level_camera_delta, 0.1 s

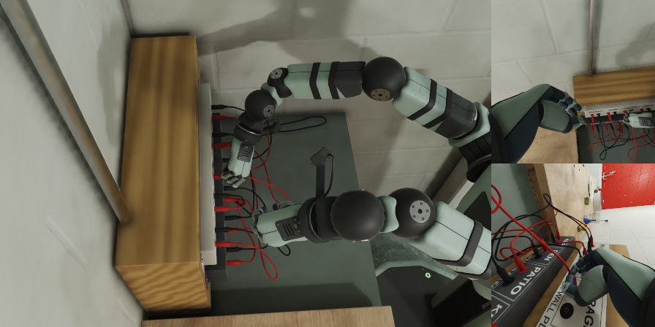R -53 1090 588, -55 83 -4, 7 0 -100, 0, tips 15 32 89, 16 43 90, 6 38 53, -8 36 47. L 37 775 356, -8 79 60, 90 -20 39, 9, tips 13 -29 105, 18 -50 105, 3 -50 105, -10 -51 102. Base. Camera 1363, -1 87 50, 100 1 0

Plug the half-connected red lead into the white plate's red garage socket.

R491498500500500501500t503523485i505479483m500500500r500499501 L497501500500500500501t500500500i500499500m500500500r500499500 B500500500
